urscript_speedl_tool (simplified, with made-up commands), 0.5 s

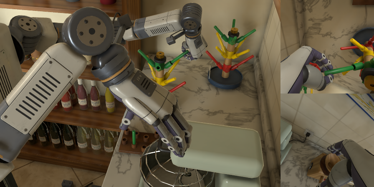R 20 413 394, 0 100 0, 93 0 -36, 96, tips 15 -12 123, 21 106 124, 4 106 125, -13 107 122, -28 104 102. L 179 653 1068, -22 63 75, -62 -68 39, 7, tips 15 -36 123, 23 -59 125, 6 -57 125, -10 -43 56, -22 -42 51. Base. Camera 969, -1 63 78, 100 1 0

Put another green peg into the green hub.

right: speedl(in_tool([0.000, 0.000, 0.000, 0.00, 0.00, 0.00]), a=5)
right: rq_move(0)
right: set_thumb([0.000, 0.000, 0.000])
right: set_index([0.000, 0.000, 0.000])
right: set_middle([0.000, 0.000, 0.000])
right: set_ring([0.000, 0.000, 0.000])
right: set_little([0.000, 0.000, 0.000])
left: speedl(in_tool([0.014, 0.001, 0.016, 0.00, 0.00, 0.00]), a=5)
left: rq_move(255)
left: set_thumb([0.000, 0.000, 0.000])
left: set_index([0.000, 0.000, 0.000])
left: set_middle([0.000, 0.000, 0.000])
left: set_ring([0.000, 0.000, 0.000])
left: set_little([0.000, 0.000, 0.000])
set_base([0.000, 0.000, 0.000])
